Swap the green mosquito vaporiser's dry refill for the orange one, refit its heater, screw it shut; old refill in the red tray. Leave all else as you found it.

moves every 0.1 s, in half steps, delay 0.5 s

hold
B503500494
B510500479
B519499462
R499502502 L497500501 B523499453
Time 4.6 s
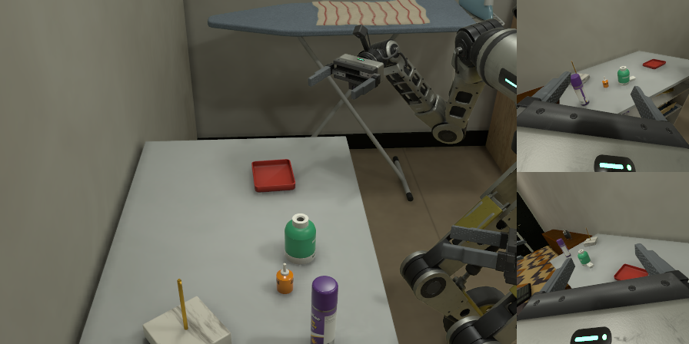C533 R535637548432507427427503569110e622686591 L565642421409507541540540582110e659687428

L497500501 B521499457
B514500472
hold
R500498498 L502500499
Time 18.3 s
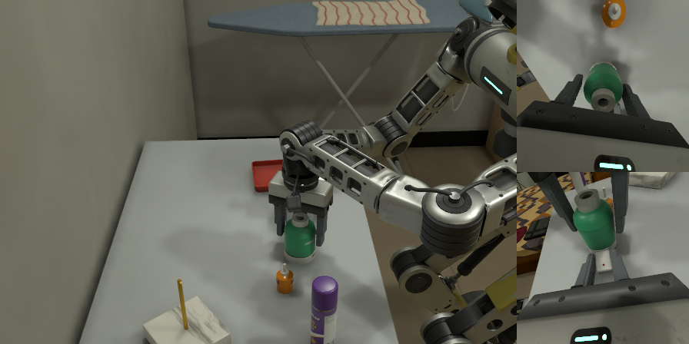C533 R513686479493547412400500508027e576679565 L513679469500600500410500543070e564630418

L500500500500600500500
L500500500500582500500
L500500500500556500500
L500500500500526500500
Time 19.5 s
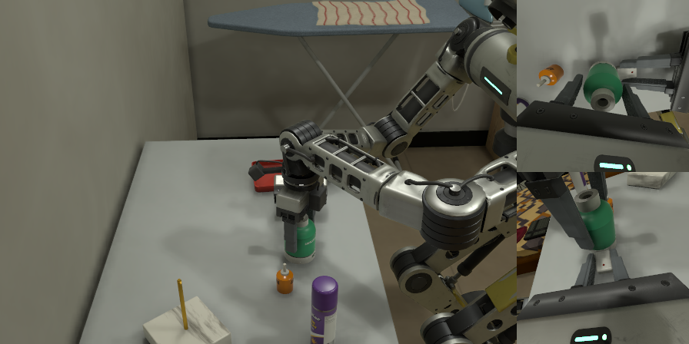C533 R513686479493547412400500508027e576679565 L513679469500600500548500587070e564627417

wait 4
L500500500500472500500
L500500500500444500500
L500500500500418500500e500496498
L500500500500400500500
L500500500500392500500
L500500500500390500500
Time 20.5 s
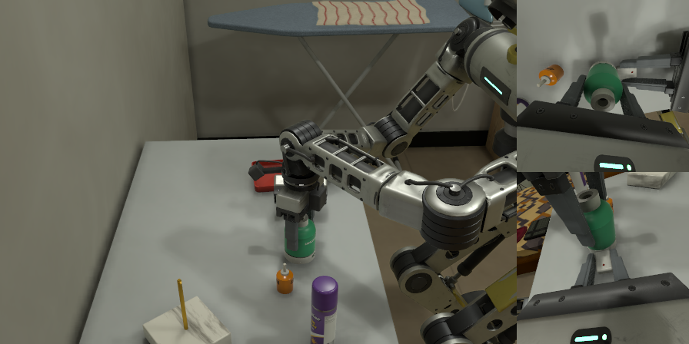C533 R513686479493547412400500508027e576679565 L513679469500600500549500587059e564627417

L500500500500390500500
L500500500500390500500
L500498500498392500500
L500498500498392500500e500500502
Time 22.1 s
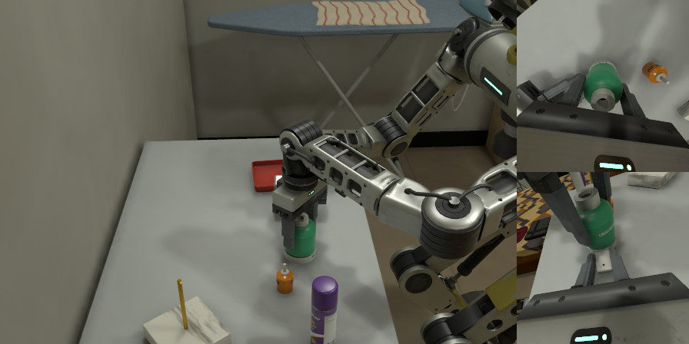C533 R514686478494547412400500507027e576679565 L513679469500600500443500418059e564632418

L502500500500390498500
L502498500500390500500
L502498500500392500500e499506504
L500498500500392498500
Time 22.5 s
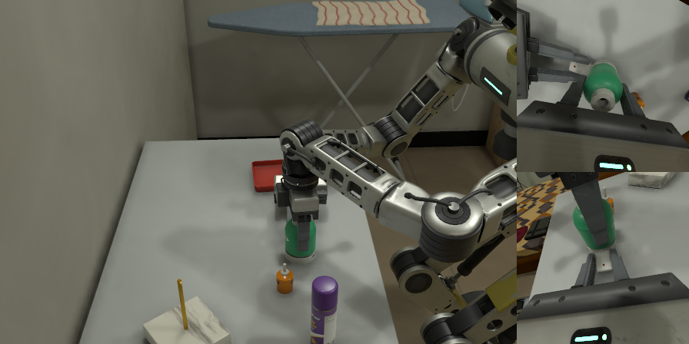C533 R514686478494547412400500507027e575679565 L513679469500600500519500402059e564634419

L500498500500390498500
L502498500500392500500
L502498500500408500500
L500498500500430500500
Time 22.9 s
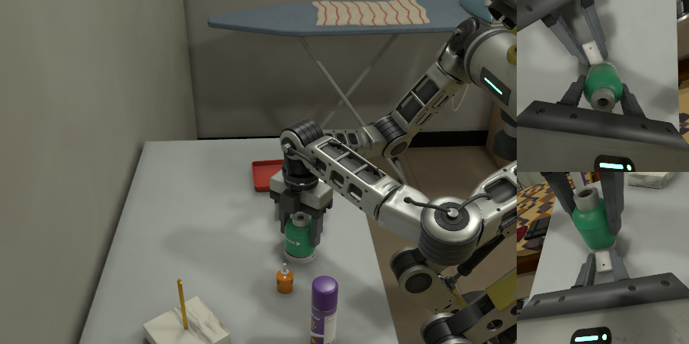C533 R514686479494547412400500507027e576679565 L513678469499600500578500437059e564636420

L500494500500460500500
L500490500e496488499
L500490500500498500500e499490498
L500496500e498494500
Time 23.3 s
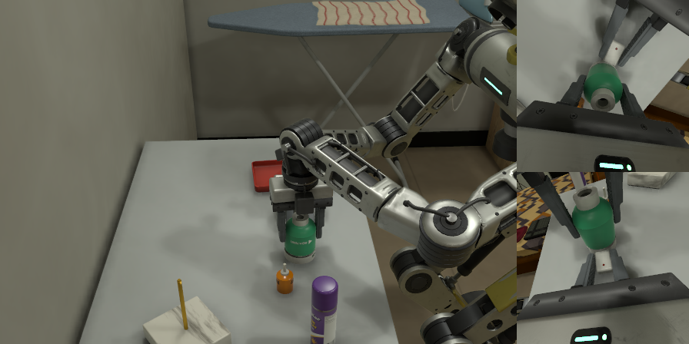C533 R513686479493547412400500508027e576679565 L513678469500600500598500520059e565639421

hold
hold
hold
L500488500
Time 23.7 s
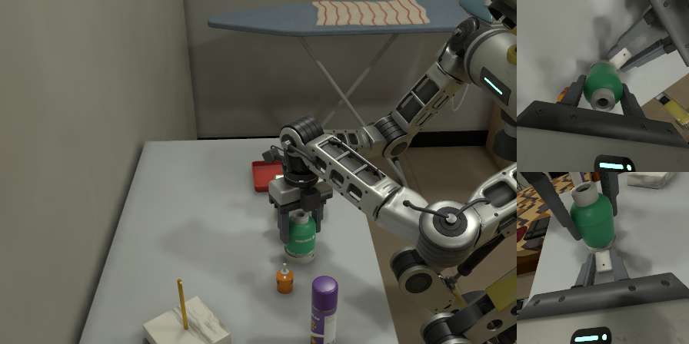C533 R513686479493547412400500508027e576679565 L513677469500600499590501543059e564639421

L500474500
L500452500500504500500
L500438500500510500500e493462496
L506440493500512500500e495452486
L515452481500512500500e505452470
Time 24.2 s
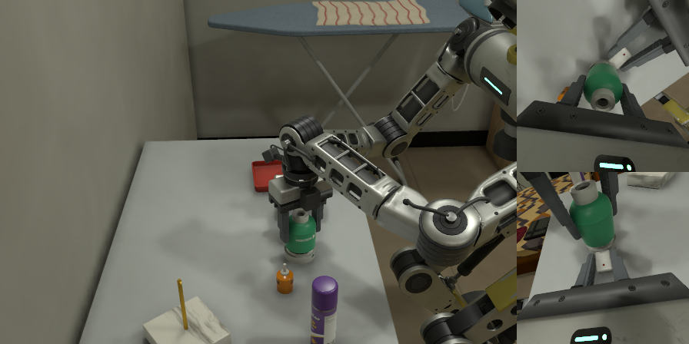C533 R513686479493547412400500508027e576679565 L513677469500600500590500544059e564638421

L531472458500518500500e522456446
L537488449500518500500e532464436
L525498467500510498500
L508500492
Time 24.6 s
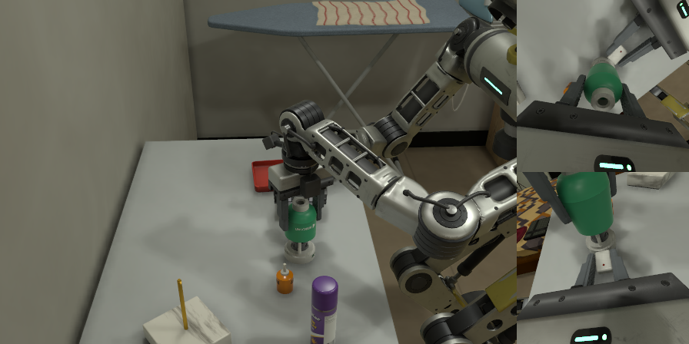C533 R513686479493547412400500508027e576679565 L513668469500600500591500540061e563634421

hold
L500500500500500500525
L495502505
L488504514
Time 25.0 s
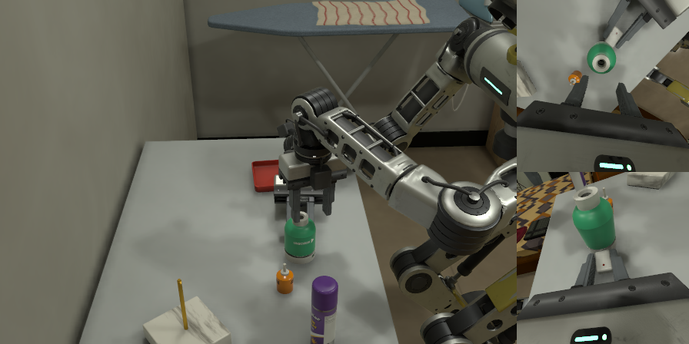C533 R513686479493547412400500508027e576679565 L517661463499600499595501531051e567624411

L479508528
L469512542
L472528538
L484550523
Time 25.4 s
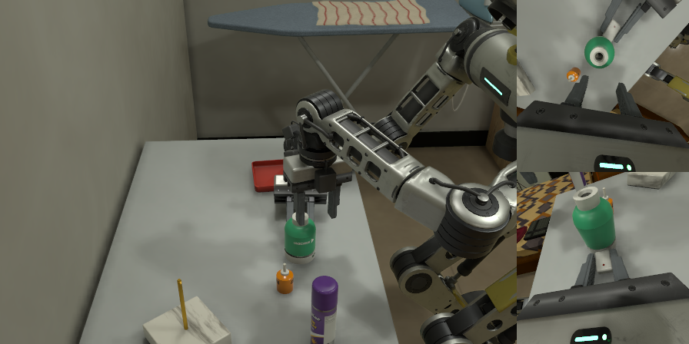C533 R513686479493547412400500508027e576679565 L519661460500600500596500528057e568624410

L494564507
L498562501
L500550500
L500534500
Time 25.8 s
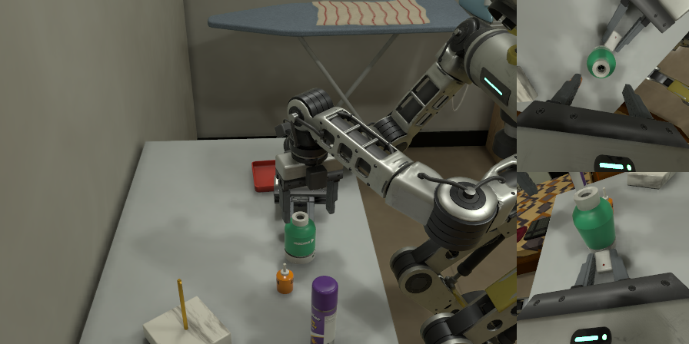C533 R513686479493547412400500508027e576679565 L515662466500600500596500528076e564624416

L500518500
hold
hold
L500498500500500500475
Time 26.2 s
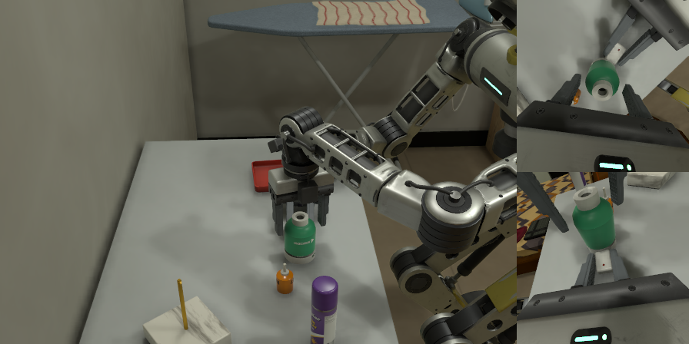C533 R513686479493547412400500508027e576679565 L513674469500600500596500528076e563630418

hold
L500500500
hold
hold
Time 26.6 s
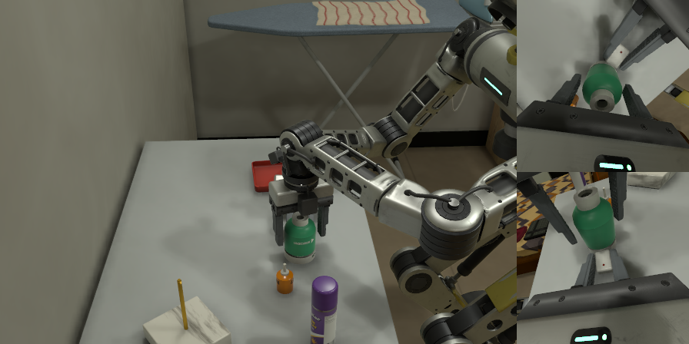C533 R513686479493547412400500508027e576679565 L513679469500600500596500528076e564632418

L500500500500500500491
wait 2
L500488500
L500474500
L501446502500504500500e494468501
L501424502502508499500
L504416499505510497500
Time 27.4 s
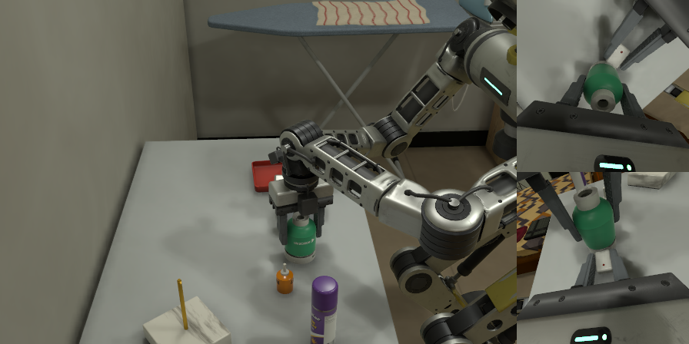C533 R514686479493547412400500508027e576679565 L513679469500600500596500528060e564632418

L512442484502510499500
L528466462500514500500
L546486439500516500500e540478431
L560516424500518500500e555486417
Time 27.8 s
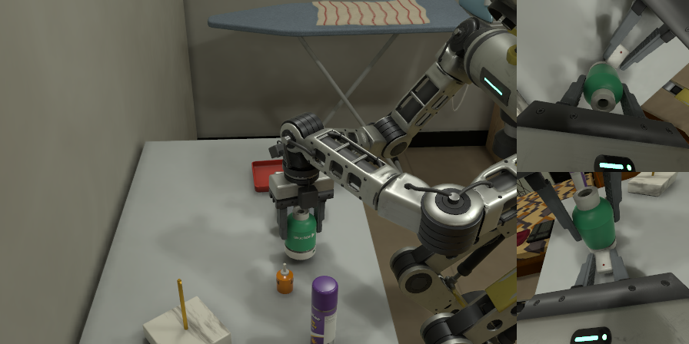C533 R513685479493546411400500507027e575679564 L513673469499600498596501527060e563630418

L562536423500520500500
L550556438500518498500
L533562459500512498500
L515554479499506498500
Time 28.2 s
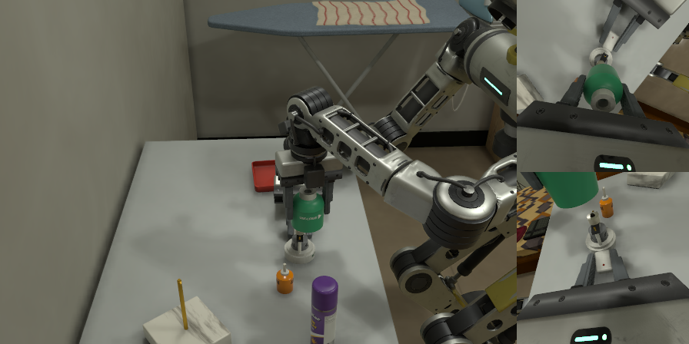C533 R513686479493547412400500508027e576679565 L517661463500600500598500518060e565624415

L506536493
L500516500
hold
hold
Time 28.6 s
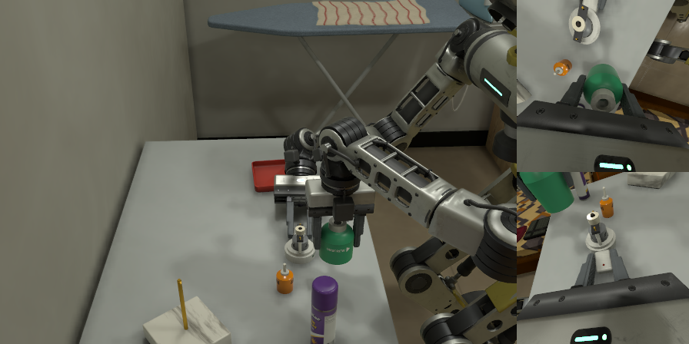C533 R513686479493547412400500508027e575680565 L529670449500600500600500505060e577625398

L500508500
L498518500
L498530500
L500534500
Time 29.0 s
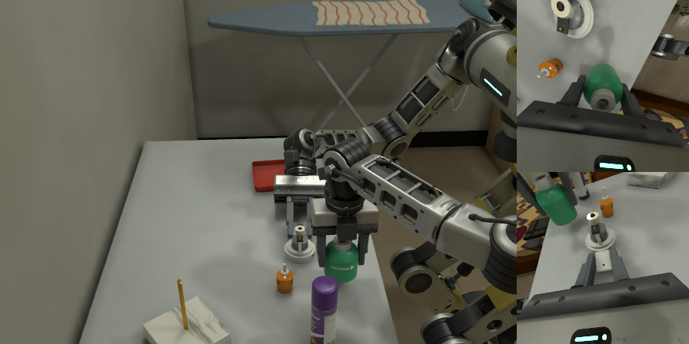C533 R513686479493547412400500508027e575680565 L530676447500600500600500503060e580628396

L500530500
L500520500
L500510500
hold
hold
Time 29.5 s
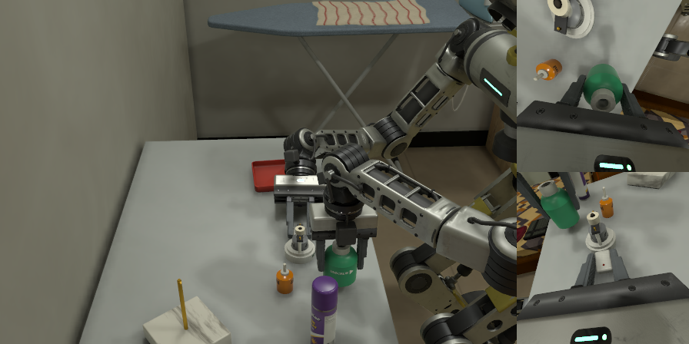C533 R513686479493547412400500508027e575680565 L529680447500600500600500503060e580630396

L500502500500502500511
hold
hold
hold
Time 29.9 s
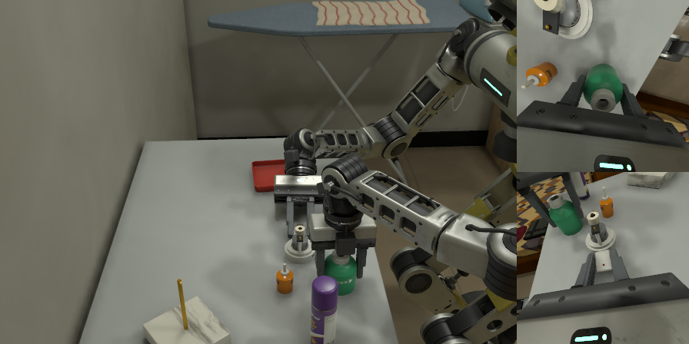C533 R513686479493547412400500508027e575680565 L530684447500600500600500503060e581632396

L500496500
L500484500
L500460502504500501500
L499434504510502500500
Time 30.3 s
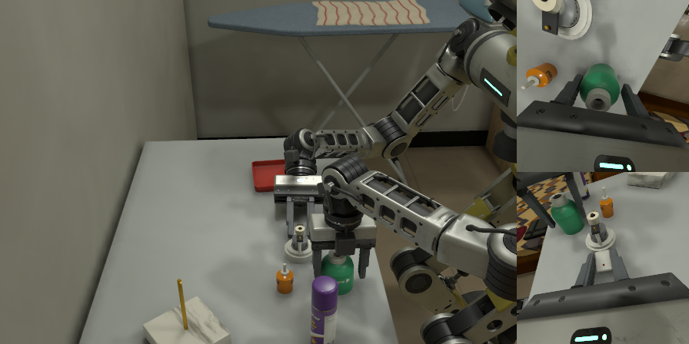C533 R513686479493547412400500508027e575680565 L530684447500600500600500502071e581632396

L498424508516504500491
L490428514518506500500e499474498
L475448533523506499483e485482511
L454472561527508498500
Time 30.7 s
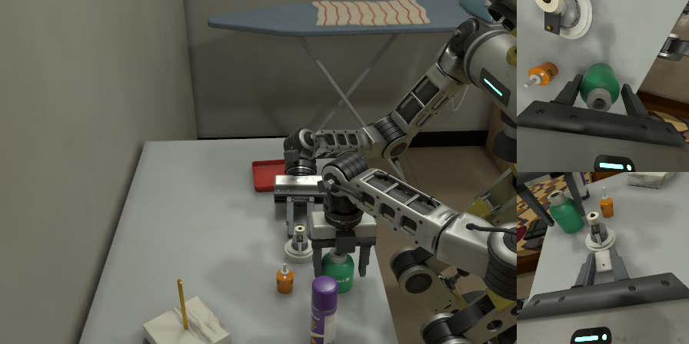C533 R513686479493547412400500508027e575680565 L530682447500600500600500502071e581631396

L443494574527508498492
L440504576523506499500
L450504562516504500500
L467502543510502500500
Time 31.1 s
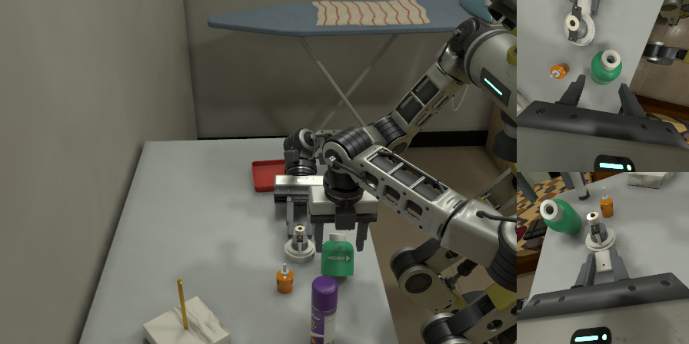C533 R513686479493547412400500508027e575679565 L528667450500599512600500499047e581627395

L482500522506502501500
hold
hold
L500500500
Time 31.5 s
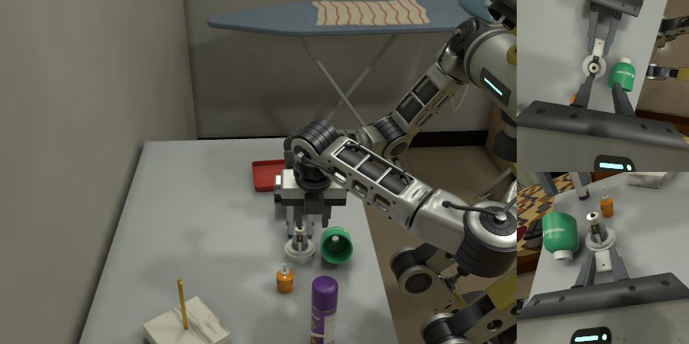C533 R513686479493547412400500508027e576679565 L516666465502595530600500494036e572628404

hold
hold
L507504496494500501507
L517506490484500500522
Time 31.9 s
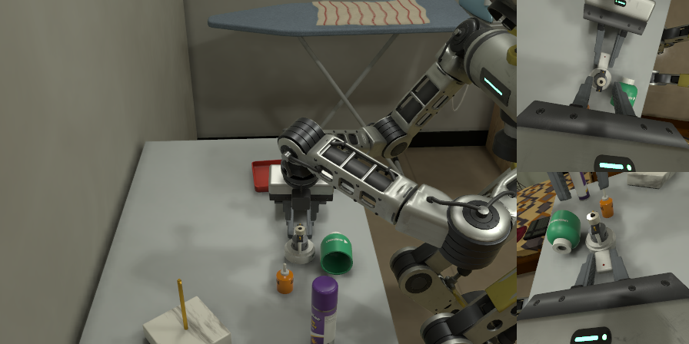C533 R513686479493547412400500508027e576679565 L513666469502594533600500493036e569628409

L529510482467500502500
L537514476452500505535
L537514474443502505500
L535512474441502504540e482466522
L537510474441502504500e482454524
Re502500500 L537508474446502503500e483452529
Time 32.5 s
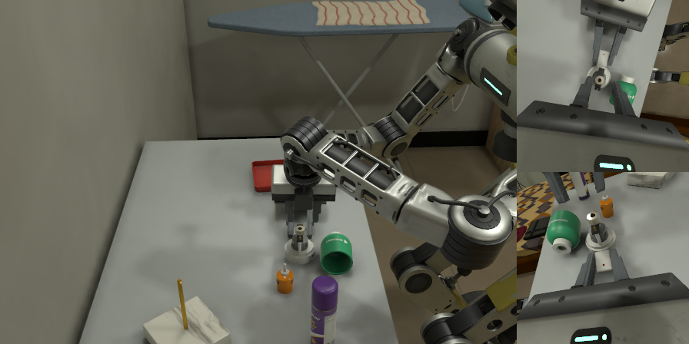C533 R513686479493547412400500508027e576679565 L514666468502595530600500493036e569628409

L530506480460502503500e486464525
L522504487477500503500e492478515
L512502493489500501500e499486504
hold
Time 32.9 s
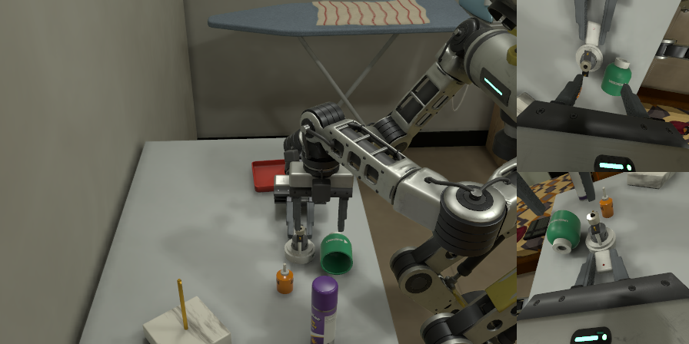C533 R513686479493547412400500508027e575679565 L522669463499599490600500492076e566623411

hold
hold
hold
hold
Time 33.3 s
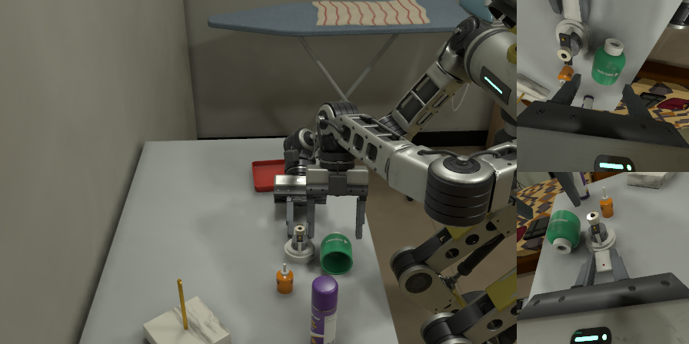C533 R513686479493547412400500508027e576679565 L529671459496592461600500491076e564615416

L502514500500500500497e500494500
L502530500500500500496e497496505
L502546500e497506505
L500556500
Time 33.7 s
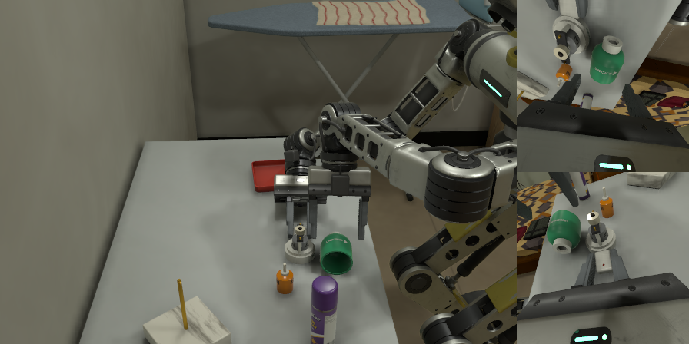C533 R513686479493547412400500508027e575680565 L529671458496591459600500491076e564614416

L500548500
L500532500
L500516500
hold
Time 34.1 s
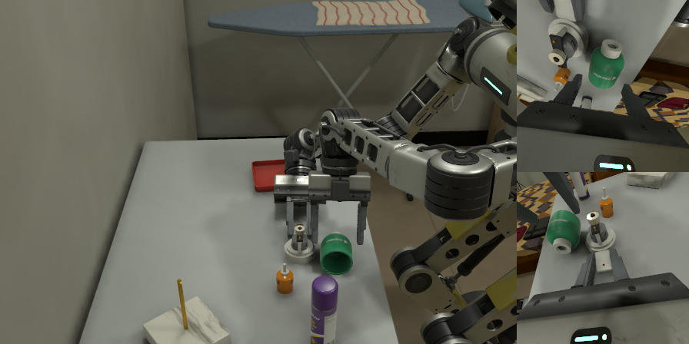C533 R513686479493547412400500508027e576679565 L529675458496591459600500491072e563613417

hold
L500500500500500500479
hold
hold
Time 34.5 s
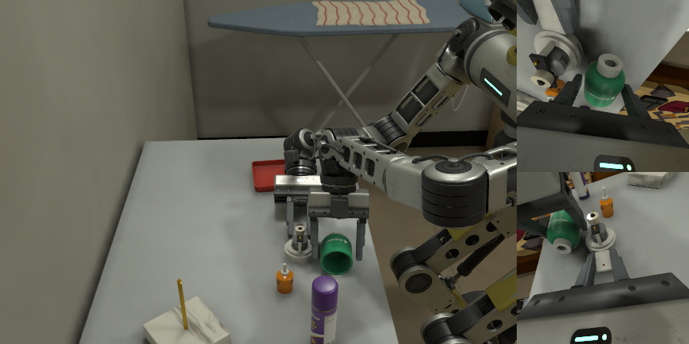C533 R513686479493547412400500508027e575680565 L530684458496591459600500491072e563618417

hold
hold
hold
L500486500
L500474500502500499500
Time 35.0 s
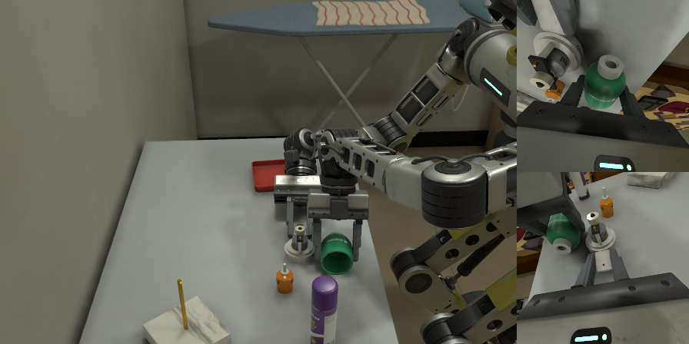C533 R513686479493547412400500508027e575680565 L529684458496591459600500491060e563618417

L501466502511496499500
L504466501521490499500
L505476495539484499500
L506490491556478499500
L507502489562476501500e569520414
L506506493561476505500
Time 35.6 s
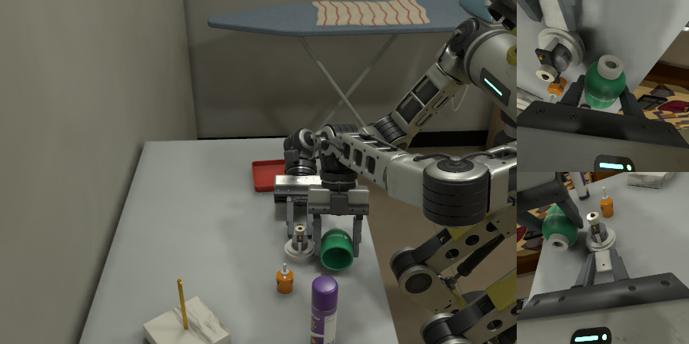C533 R513686479493547412400500508027e575680565 L529681458496592460600500491059e563617417

L503506495562476507500
L501506494562474509500
L501506496561474513500
L501504496560476517500
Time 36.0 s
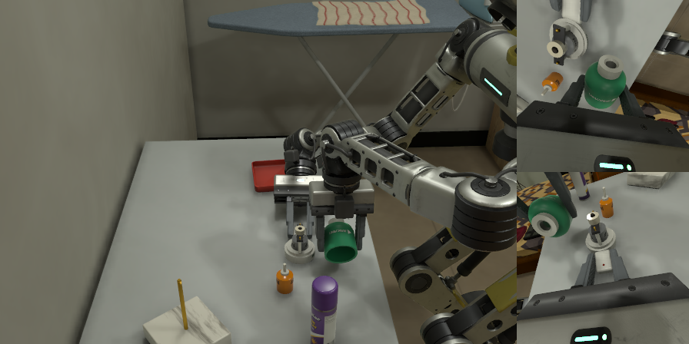C533 R513686479493547412400500508027e575680565 L530677458500599486600500502059e570617406

L498504493561476519500
L496502491561476521500
L497502487558476525500
L498502483553476526500
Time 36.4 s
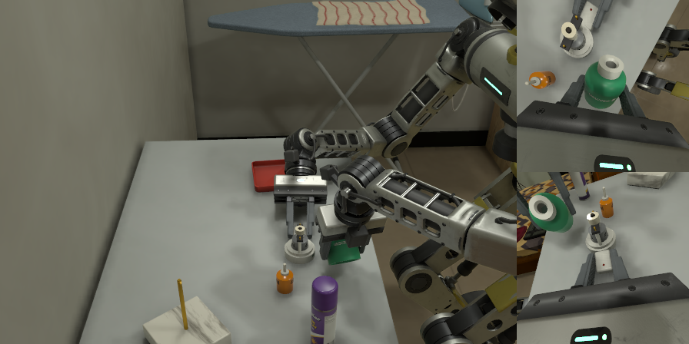C533 R513686479493547412400500508027e576679565 L531678456494595530598500520059e587624390

L498502481542480523500
L498504483529486517500
L498502491514492510500
hold
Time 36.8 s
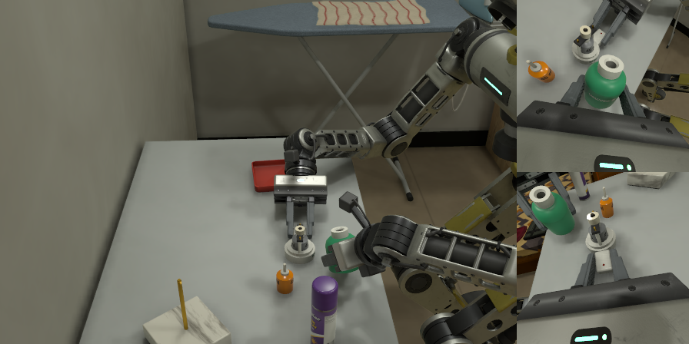C533 R513686479493547412400500508027e576679565 L531679454471567568592500539059e606629381

L500498502502500500500
hold
hold
hold
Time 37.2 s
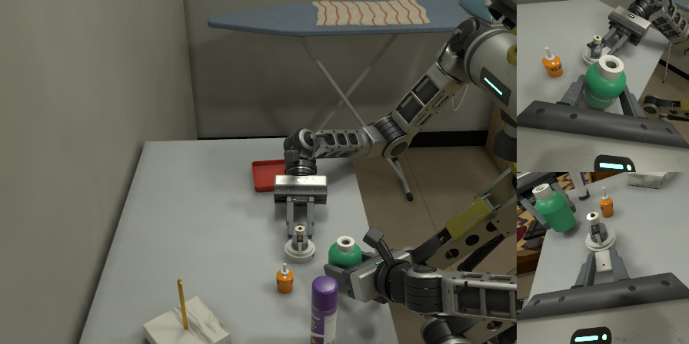C533 R513686479493547412400500508027e576679565 L531680451454542578586500551059e618633379

L500512500
L500522498
L502526499
L502524500
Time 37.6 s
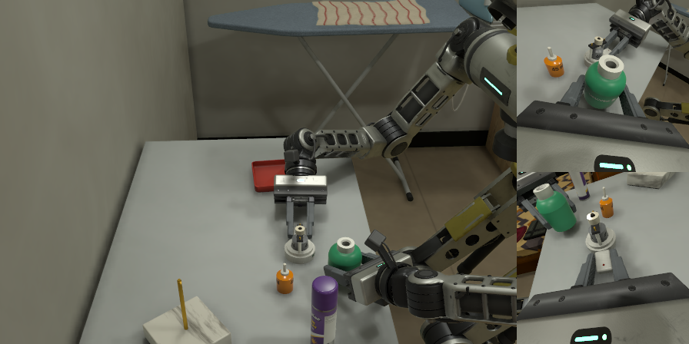C533 R513686479493547412400500508027e576679565 L531679451453541578586500552059e619634379

L500514500
hold
hold
L500502500500500500517
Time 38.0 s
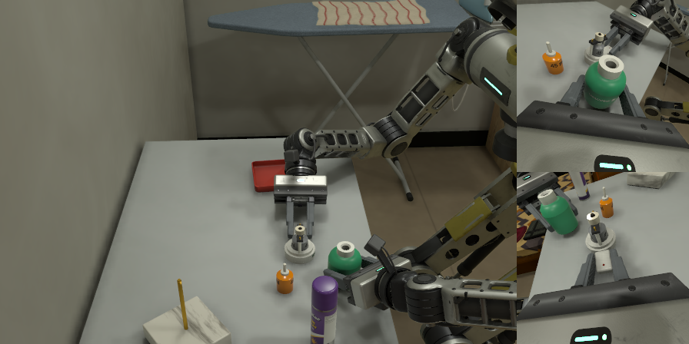C533 R513686479493547412400500508027e576679565 L531682451453540578586500552059e618635380

hold
hold
hold
L500492500
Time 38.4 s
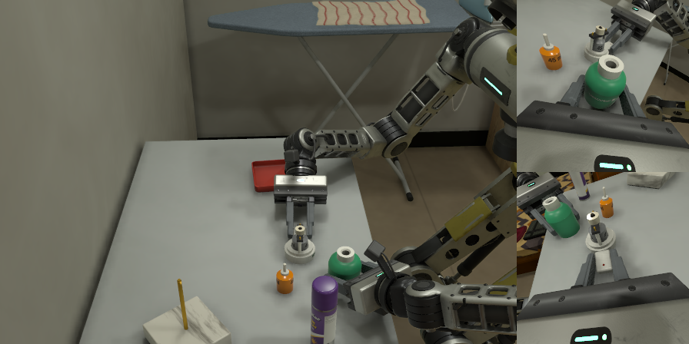C533 R513686479493547412400500508027e576679565 L531685451453540578586500552059e618636380

L500480500
L500458500
L500434500
L500418500498502500500
L500414502495504497500
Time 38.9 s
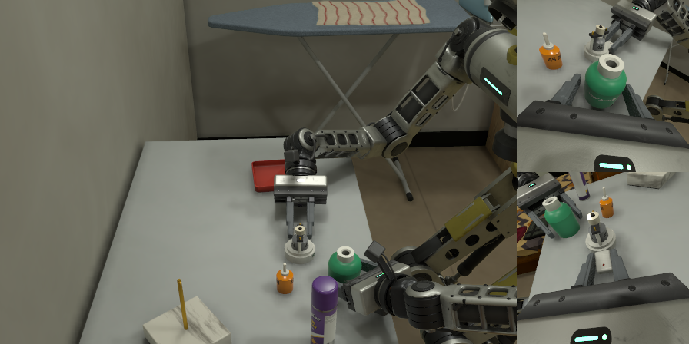C533 R513686479493547412400500508027e576679565 L531685451453540578586500552076e618636380

L493430513485512492500
L481456528472524487500e434488510
L468484537461532482496
L464502538453536482500
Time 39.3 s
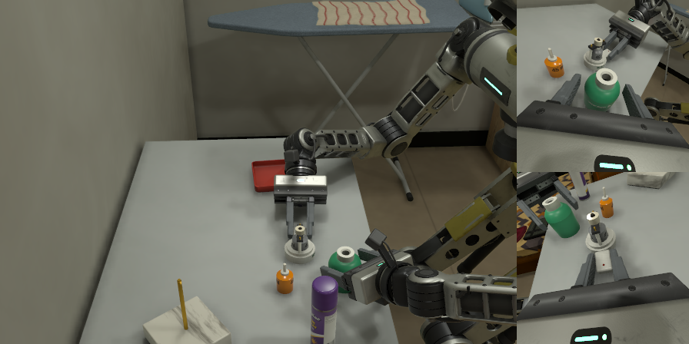C533 R513686479493547412400500508027e576679565 L531677451453540578586500552076e619632379

L464512538449538483486
L464514537448540487500
L464514537449540491489
L462514538451536496500
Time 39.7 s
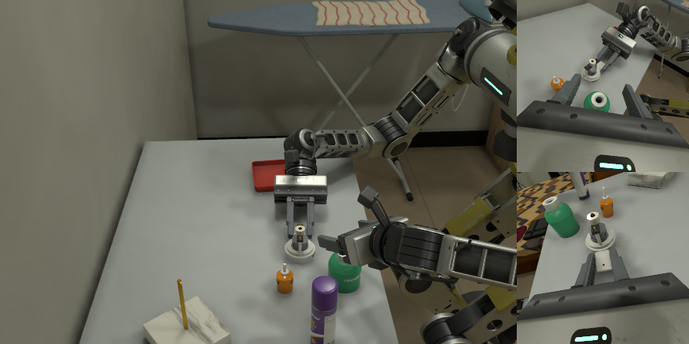C533 R513686479493547412400500508027e576679565 L530663452460548578589501546076e614628379

L463510534459528498487
L471504526473520500500
L484500515487510501500
hold
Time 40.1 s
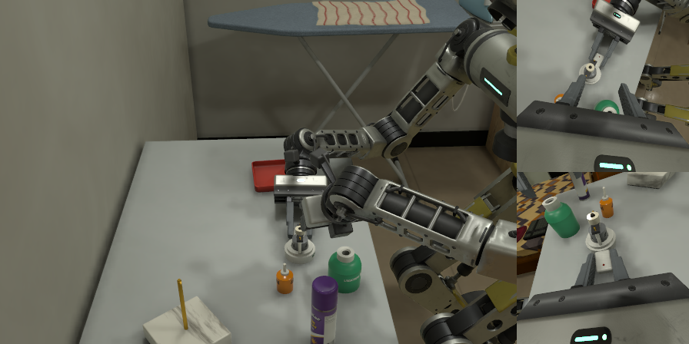C533 R513686478493547412400500508027e576679565 L522663461487577563598500520060e588626390

L500500502
L500500500500500500500
hold
hold
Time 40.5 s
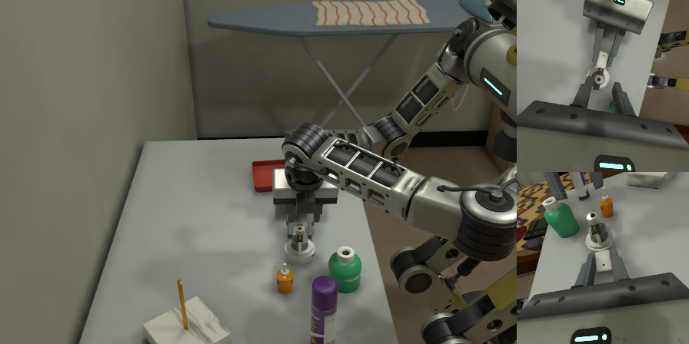C533 R513686479493547412400500508027e576679565 L514666468503594535600499495036e570621406

L500508502500500500496
L500520502500502500494
L500532500
L500538500
L498534500
L500522500
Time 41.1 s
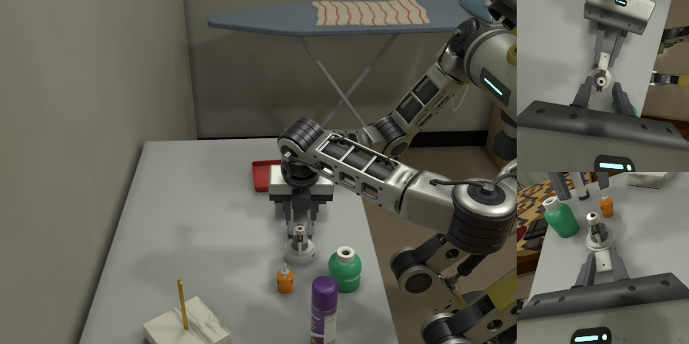C533 R513686479493547412400500508027e576679565 L513666469502594533600500493036e569620407

L500510500
hold
hold
L500500500500500500483
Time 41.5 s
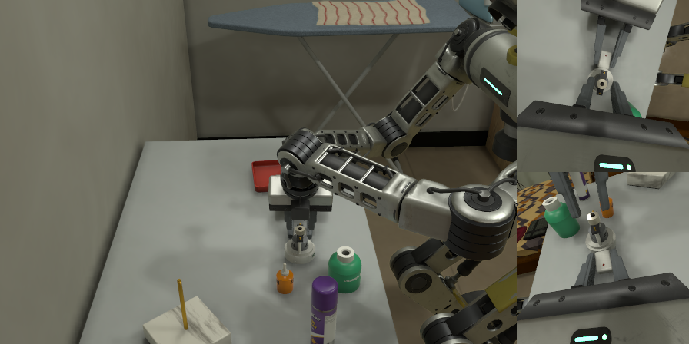C533 R513686479493547412400500508027e576679565 L513673469503594533600500492030e569623408

hold
hold
hold
hold
hold
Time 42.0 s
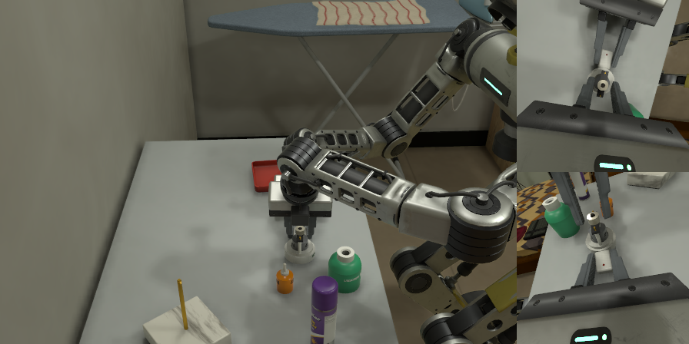C533 R513686479493547412400500508027e576679565 L513675469503594533600500492030e569624408

L500490500
L500478500e500482498
L504464501
L509458504500498500500
L530468512500494500500
L555486520500492500500
